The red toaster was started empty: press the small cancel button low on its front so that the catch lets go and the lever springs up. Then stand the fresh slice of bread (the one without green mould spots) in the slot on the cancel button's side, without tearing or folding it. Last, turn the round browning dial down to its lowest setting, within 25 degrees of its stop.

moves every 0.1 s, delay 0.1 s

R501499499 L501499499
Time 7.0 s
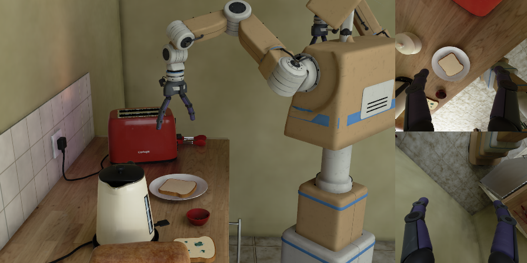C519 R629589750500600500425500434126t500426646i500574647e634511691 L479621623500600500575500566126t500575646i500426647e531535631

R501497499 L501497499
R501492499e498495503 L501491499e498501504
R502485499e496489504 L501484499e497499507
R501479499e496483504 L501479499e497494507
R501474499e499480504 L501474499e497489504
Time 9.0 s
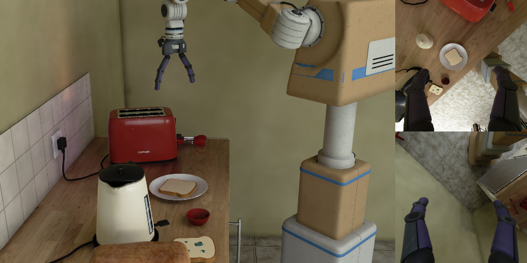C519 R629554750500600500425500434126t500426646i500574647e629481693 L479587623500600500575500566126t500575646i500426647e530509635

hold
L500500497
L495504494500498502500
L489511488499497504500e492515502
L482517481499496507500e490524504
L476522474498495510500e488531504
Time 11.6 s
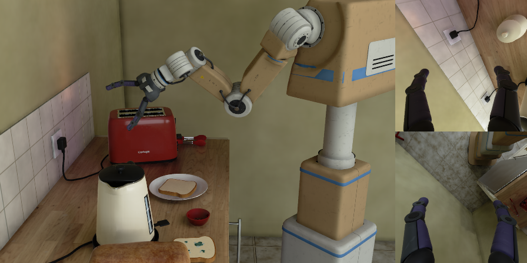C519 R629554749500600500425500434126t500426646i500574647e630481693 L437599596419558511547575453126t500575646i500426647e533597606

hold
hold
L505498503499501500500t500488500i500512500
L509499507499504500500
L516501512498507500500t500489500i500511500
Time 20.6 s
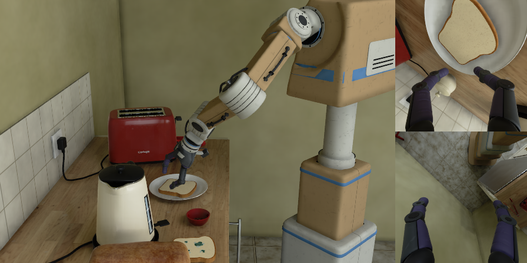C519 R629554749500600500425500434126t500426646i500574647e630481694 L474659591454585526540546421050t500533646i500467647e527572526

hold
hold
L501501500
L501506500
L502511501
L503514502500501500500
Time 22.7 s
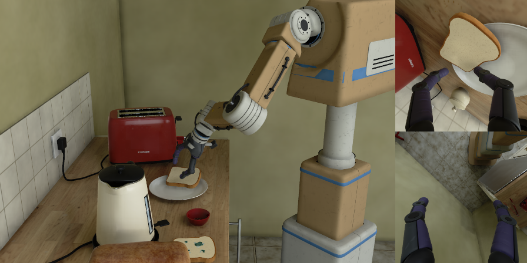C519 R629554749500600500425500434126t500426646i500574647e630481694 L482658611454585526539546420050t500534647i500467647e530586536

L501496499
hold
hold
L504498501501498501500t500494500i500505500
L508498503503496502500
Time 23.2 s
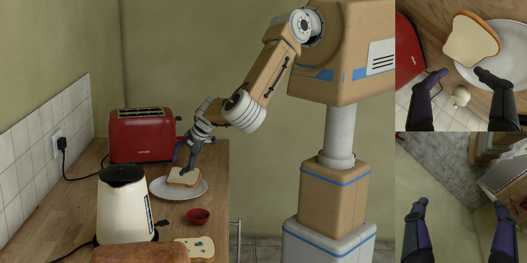C519 R629554749500600500425500434126t500426646i500574647e630481694 L481657611453585526540546421048t500533647i500468647e530586536

L514498505506493503500t500494500i500505500
L518498506509490504500t500494499i500506500
L521497507511488505500i500505500
L524497508512487506500t500496499i500504499
L524498508512487506500t500492498i500511497
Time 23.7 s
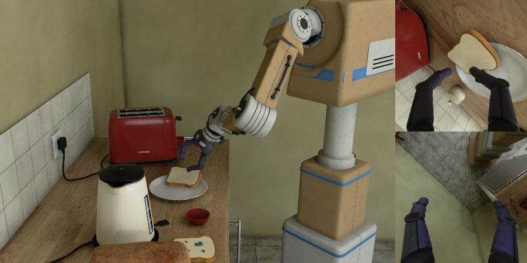C519 R629554749500600500425500434126t500426646i500574647e630481694 L489656615445578529548559435033t500524646i500475647e536589535

L524499508513486506500t500498500i500504499
L524500508513486507500t500502501i500500501
L523501507513487507500t500504501
L520506506512489506500i500497501
L515512505510491505500
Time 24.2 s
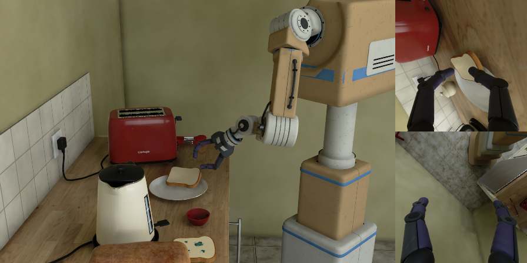C519 R629554750500600500425500434126t500426646i500574647e630481694 L501657619430564531554577465029t500523646i500478647e558602543

L510517503508493504500e514508514
L505520501506495503500
L502517500504497501500
L501511500
L501505499501499500500
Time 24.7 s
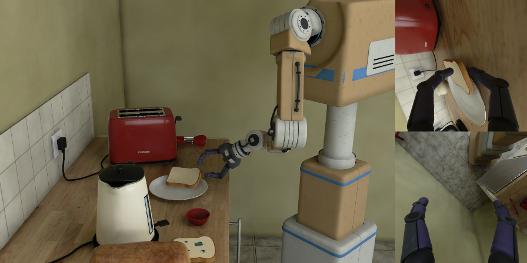C519 R629554750500600500425500434126t500426646i500574647e630481694 L504666620425558531553582477030t500523646i500477647e562604548

hold
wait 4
L500499499
hold
hold
hold
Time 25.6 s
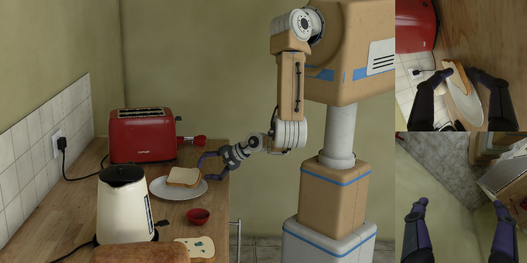C519 R629554750500600500425500434126t500426646i500574647e630481694 L503666620424558531553582478030t500523646i500477647e562604549

L497499501
L493499503
L489499505
L486500506
L485500506
L486500505
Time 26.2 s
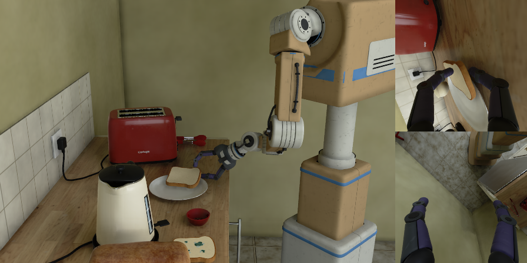C519 R629554750500600500425500434126t500426646i500574647e630481694 L498667623424558531553582478030t500523646i500477647e559605551

L490500504
L493499502
hold
hold
L501499500
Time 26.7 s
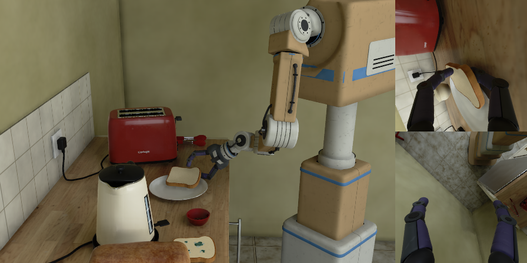C519 R629554750500600500425500434126t500426646i500574647e630481694 L494667624424558531553582478030t500523646i500477647e557605552

hold
Lt500494500i500506500
L501498499500500501500t500498500i500502500
Lt500497499i500506498
L502497499501500502500t500495500i500505500
L502496499501500503500t500496500
L502496499501500503500t500496501
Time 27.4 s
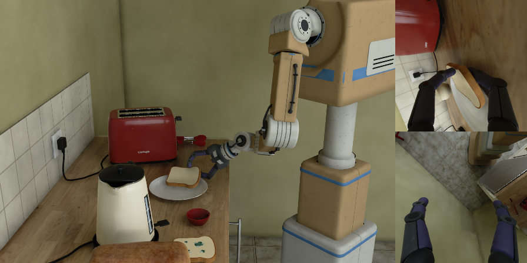C519 R629554750500600500425500434126t500426646i500574647e630481694 L494667624424556531552583478020t500519646i500483646e557606553

L501495500502500503500t500495500i500504500
L501495500502500503500t500497499i500504499
L502495499501500503500t500496498i500506498
L502495499501500504500t500497499i500506498
L502493499
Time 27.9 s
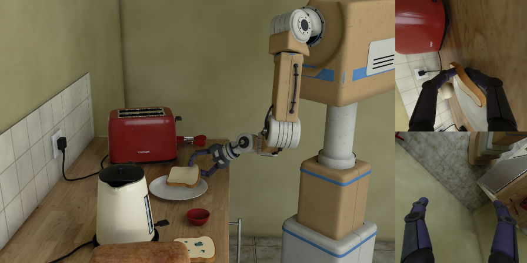C519 R629554750500600500425500434126t500426646i500574647e630481694 L494665624420551533547586480009t500513645i500488646e559606553

L503488499i500503499
L503481499499500498500
L502472499498500494500i500503499
L501465498497500491500t500498499
L500463496498499491500e490496493
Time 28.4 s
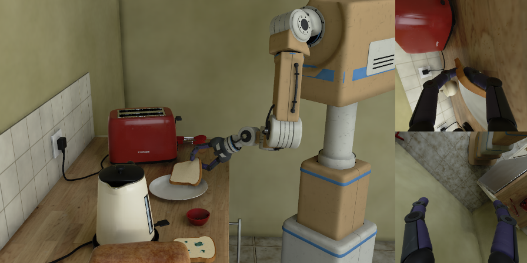C519 R629554750500600500425500434126t500426646i500574647e630481694 L495655624423555532551584479006t500512645i500490645e558604548

L496462493501497493500
L490461490506494495500
L484462487510491497500
L479463485513489499500
L475464485514488501500
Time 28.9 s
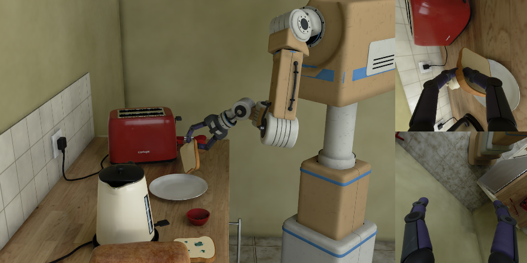C519 R629554750500600500425500434126t500426646i500574647e630481694 L490636619426560530561579492005t500512645i500490645e553601544

L473465487515488501500
L471465490515488501500e479491495
L468465493516487501500e475492499
L465467496516487502500
L464469500515488501500
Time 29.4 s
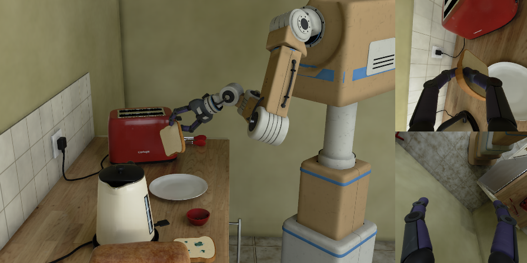C519 R629554749500600500425500434126t500426646i500574647e630481694 L474618614419551529558577527005t500512645i500490645e542597541

L463469505515488501500
L463471510515488501500
L463473514515488501500
L463476519514489500500
L465478524514489500500e480504544
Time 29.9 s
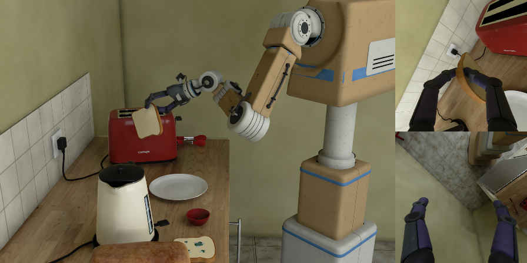C519 R629554749500600500425500434126t500426646i500574647e630481694 L454604618413543523547566558005t500511645i500491645e531598554

L468482530515489500500e481503552
L472485534515489501500e484501556
L478488538514489501500
L483489541514489501500
L490492542515489500500
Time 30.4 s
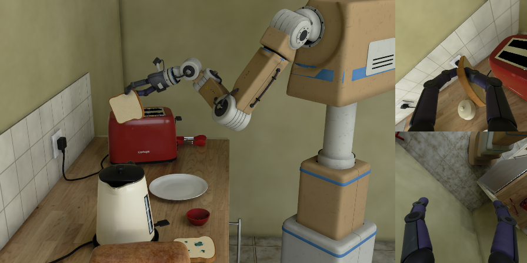C519 R629554749500600500425500434126t500426646i500574647e630481693 L437597635409538514532547582004t500511645i500491645e523597584

L498494542515489500500
L506496541515488501500
L513497538515488501500
L520498536515488501500
L524499532514489500500
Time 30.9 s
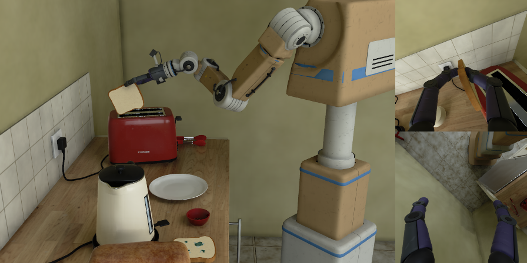C519 R629554750500600500425500434126t500426646i500574647e629481693 L437595656406535505513522597004t500511645i500491645e528591612

L526498527513490500500
L525498522512491501500e525485535
L520498515509493501500e522488527
L514499508505495500500e515491518
L507499502e506494510
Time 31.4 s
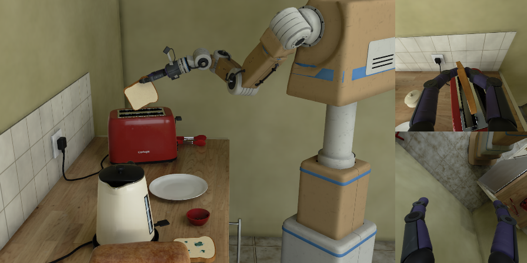C519 R629554750500600500425500434126t500426646i500574647e629481693 L447595668406534497498502600004t500511645i500491645e538586625

L502499499501499500500e502496504
hold
hold
hold
hold
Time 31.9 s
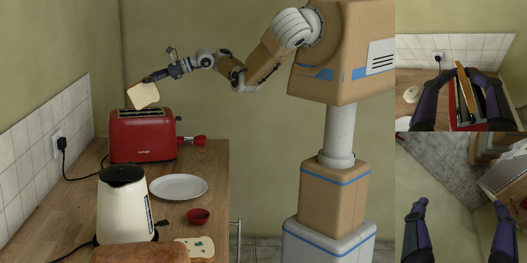C519 R629554750500600500425500434126t500426646i500574647e629481693 L449595669406534496496500600004t500511645i500491645e540585627

hold
L500498497
hold
hold
hold
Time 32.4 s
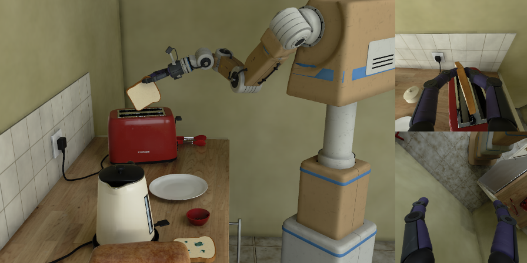C519 R629554750500600500425500434126t500426646i500574647e629481693 L449595668406534496496500600004t500511645i500491645e540585627

hold
hold
hold
hold
hold
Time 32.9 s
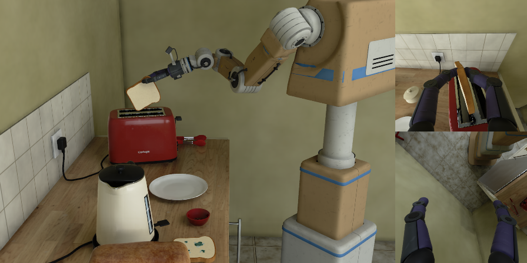C519 R629554750500600500425500434126t500426646i500574647e629481693 L449595668406534496496500600004t500511645i500491645e540585627

hold
hold
hold
hold
hold
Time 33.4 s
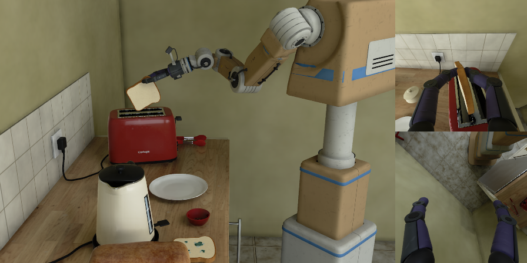C519 R629554750500600500425500434126t500426646i500574647e629481693 L449595668406534496496500600004t500511645i500491645e540585627

hold
hold
hold
hold
hold
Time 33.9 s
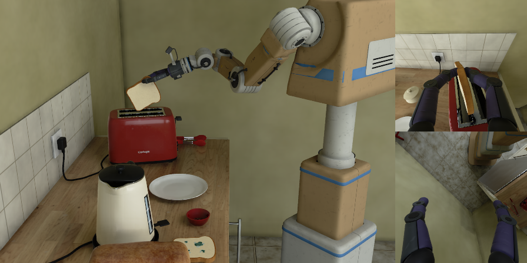C519 R629554750500600500425500434126t500426646i500574647e629481693 L449595668406534496496500600004t500511645i500491645e540585627

hold
hold
hold
hold
hold
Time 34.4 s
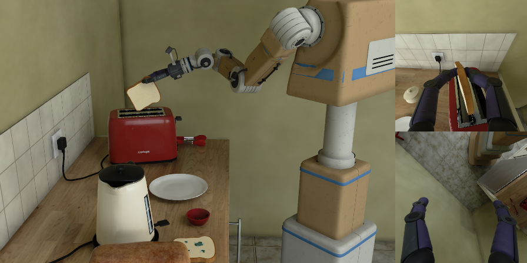C519 R629554750500600500425500434126t500426646i500574647e629481693 L449595668406534496496500600004t500511645i500491645e540585627

L499500498499502499500
L496501497498504499500
L491504496497506500500
L487507495497507500500
L488512495497507499500
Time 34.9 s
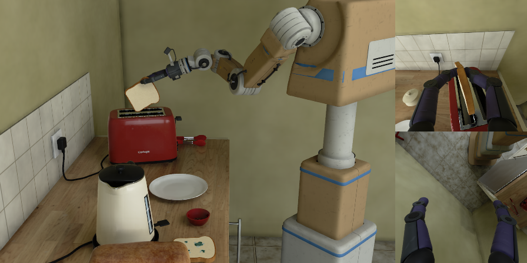C519 R630554750500600500425500434126t500426646i500574647e630481693 L446597668406534501502504600004t500511645i500491645e538588623

L492515496498505499500
L496519497499503500500
L499521498
L500524499
L501525499
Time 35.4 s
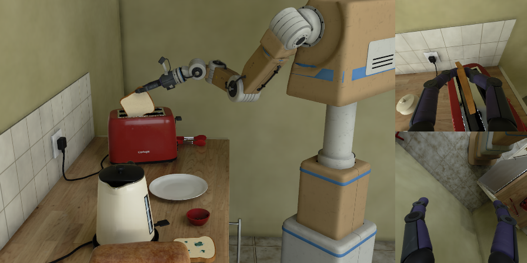C519 R629554750500600500425500434126t500426646i500574647e630481693 L442607667406535505508506599004t500511645i500491645e538592619

L504523499
L507519499
L511514500
L515509501
L516507501
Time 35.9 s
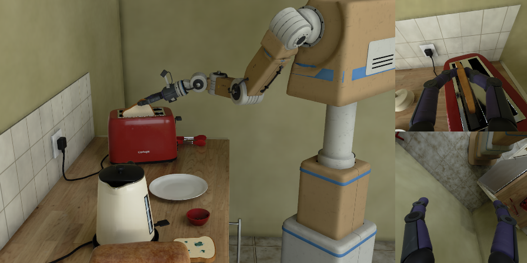C519 R629554750500600500425500434126t500426646i500574647e629481693 L445618668407535505508506599004t500511645i500491645e542594618

L515506501
L512505500
L508502500
hold
L502499499
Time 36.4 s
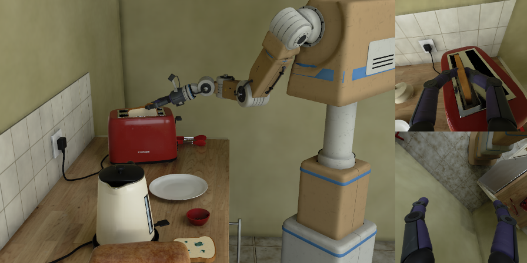C519 R629554750500600500425500434126t500426646i500574647e629481693 L451621669407535505508506599004t500511645i500491645e545595619

hold
hold
Lt500499500i500501500
Lt500504501i500496501
Lt500513501i500486501
Lt500519501i500480501
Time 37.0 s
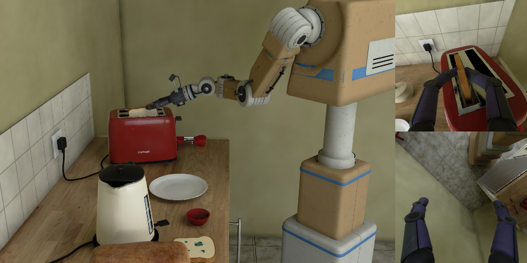C519 R629554750500600500425500434126t500426646i500574647e630481693 L451621669407535505508506599005t500512645i500490645e545595619

Li500482501
Lt500509500
hold
hold
hold
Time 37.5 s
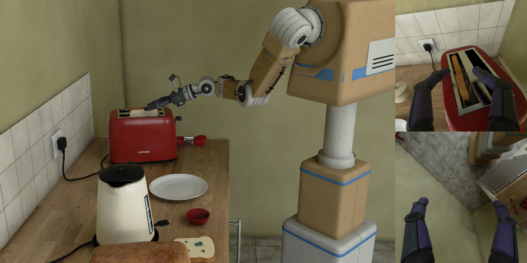C519 R629554750500600500425500434126t500426646i500574647e629481693 L451621669407535505508506599045t500531646i500470647e545595619

hold
hold
L502498498
L504497498500501500500
L509495499500502500500e500504494
L515493499500504500500
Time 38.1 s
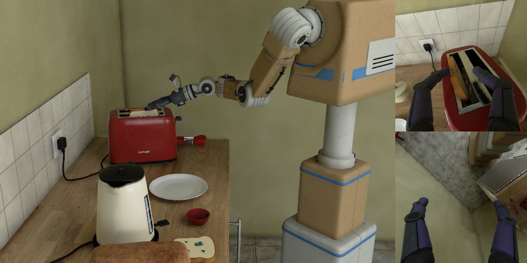C519 R629554750500600500425500434126t500426646i500574647e630481693 L452621669407535506509506599045t500531646i500469647e545596617

L523490500500506500500
L528488501500508500500
L531489504497510501500
L530491507494512502500
L528496512489515503500
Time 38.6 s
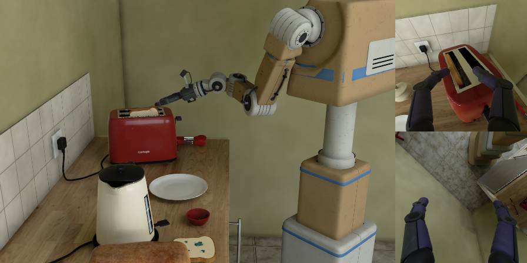C519 R630554750500600500425500434126t500426646i500574647e630481693 L466616671408535518523509597045t500531646i500469647e552602609

L525501516485518504500
L523505519482520505500
L520506519481520505500
L518508518479520506500e490501492
L517509516479520506500e488500493
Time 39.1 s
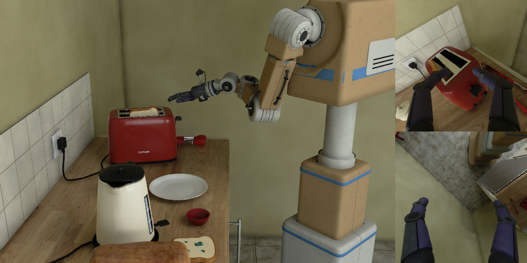C519 R629554750500600500425500434126t500426646i500574647e630481693 L477618680414537536548536580045t500531646i500469647e552604604

L515511515478519505500e488499495
L515513514477520505500
L513513512478519505500
L511514510477518505500
L509516508477517505500
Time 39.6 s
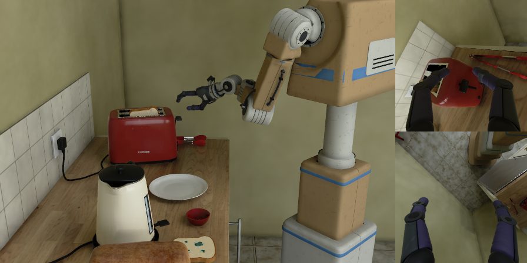C519 R629554750500600500425500434126t500426646i500574647e630481693 L485625689425546547564566538046t500531646i500469647e547604602

L507518506477517506500
L505519505476517506500
L504521503476517506500
L502522501476516506500
L500523498476515507500
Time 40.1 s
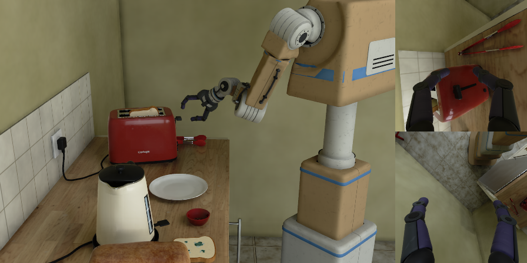C519 R629554750500600500425500434126t500426646i500574647e630481693 L488637693434560545559579481046t500531646i500469647e540601604

L498524497475515507500
L496525496476515507500
L495526494476515507500
L494527493475515508500
L493526493475514508500
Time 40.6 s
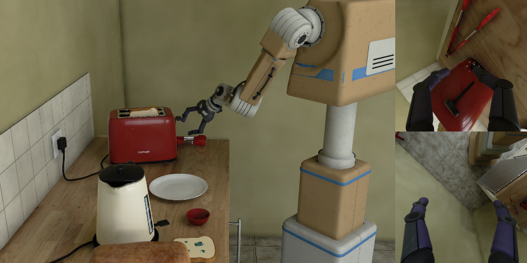C519 R629554750500600500425500434126t500426646i500574647e630481693 L486652691436569533537566434046t500531646i500469647e537597609

L493525493476514508500
L495521495478514507500
L496517496480513506500
L497510498486509504500
L499505498491506502500
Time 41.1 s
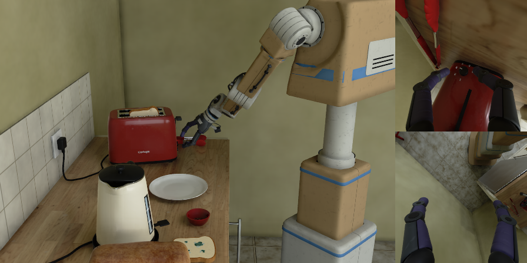C519 R629554750500600500425500434126t500426646i500574647e629481693 L483664689433571520510536407046t500531646i500469647e538592619

hold
L501499498499501500500
L500498498
hold
hold
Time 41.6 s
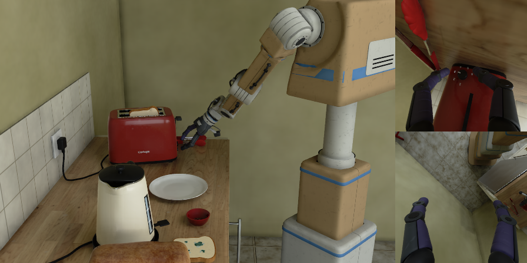C519 R629554750500600500425500434126t500426646i500574647e630481693 L483666689432571519506531405046t500531646i500469647e539591621

hold
hold
L501497497
hold
hold
hold
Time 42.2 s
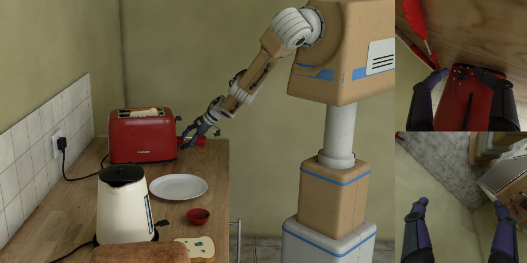C519 R629554750500600500425500434126t500426646i500574647e630481693 L483665689433571519506531405046t500531646i500469647e538591620

L497498498t500495500i500505500
L493498497
L490498496t500495500i500506500
L489497496t500495500i500506500
L492497497t500495500i500506500
Lt500495500i500506500
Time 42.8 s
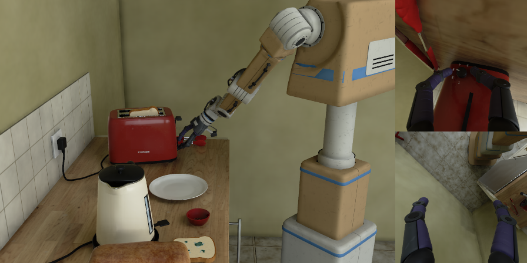C519 R629554750500600500425500434126t500426646i500574647e630481693 L479665688433571519506531405034t500526646i500475647e537590621

L499498498t500495500i500506500
L499498497501500500500t500495500i500506500
L499498497505500500500t500495500i500506500
L499498497509500500500t500501500i500506500
L499498496515500500500t500497499i500505498
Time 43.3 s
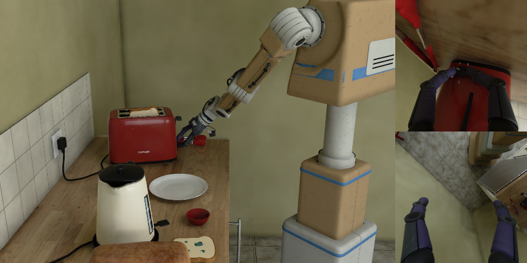C519 R630554750500600500425500434126t500426646i500574647e630481693 L478665688433571521506533406019t500519646i500483647e537590620

L499499495519499499500t500493497i500510495
L499499495520499499500t500488496i500514493
L500499496520499499500t500490497
L500499496521499499500t500490497
L500499496521499498500
